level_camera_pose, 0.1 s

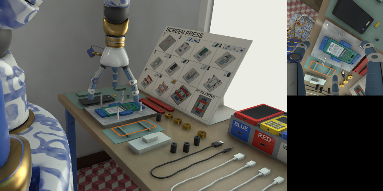R -78 280 771, 0 100 2, 83 -1 56, 142, tips 0 -79 147, 69 40 147, -69 40 147. Base. Camera 359, 2 35 94, 100 -6 0
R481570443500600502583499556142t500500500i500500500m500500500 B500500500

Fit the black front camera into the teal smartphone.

R481570444500600502583499556121t500511500i490494500m510495500
